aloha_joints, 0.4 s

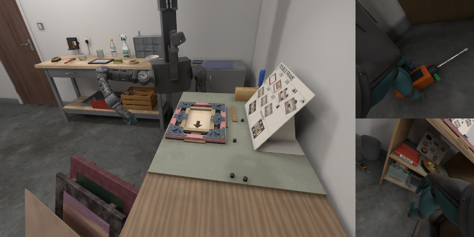R joints 44 108 -57 122 126 -46 -53, 380 -400 661, 0 0 -100, 58 82 0, 16, tips 17 25 107, 17 69 108, 7 43 74, -10 40 66. L joints -6 9 -60 26 -58 -44 160, 126 278 21, 0 0 -100, -69 -72 0, 58, tips 15 -9 125, 24 -82 126, 6 -81 125, -10 -40 66. Torso joints 14. Base. Camera 1583 -297 1392, -84 18 -52, 23 97 -5
[-0.111, 0.151, -1.053, 0.449, -1.012, -0.776, 2.788, 0.60, 0.015, -0.009, 0.125, 0.024, -0.082, 0.126, 0.006, -0.081, 0.125, -0.010, -0.040, 0.066, 0.763, 1.885, -0.995, 2.127, 2.191, -0.811, -0.934, 0.16, 0.017, 0.025, 0.107, 0.017, 0.069, 0.108, 0.007, 0.043, 0.074, -0.010, 0.040, 0.066, 0.014, 0.000, 0.000, 0.000]

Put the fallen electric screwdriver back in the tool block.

[-0.111, 0.151, -1.053, 0.449, -1.012, -0.776, 2.789, 0.48, 0.015, -0.013, 0.125, 0.024, -0.075, 0.126, 0.006, -0.073, 0.125, -0.010, -0.040, 0.066, 0.762, 1.885, -0.995, 2.127, 2.191, -0.811, -0.934, 0.17, 0.017, 0.025, 0.107, 0.017, 0.069, 0.107, 0.007, 0.043, 0.074, -0.010, 0.040, 0.066, 0.014, 0.000, 0.000, 0.000]
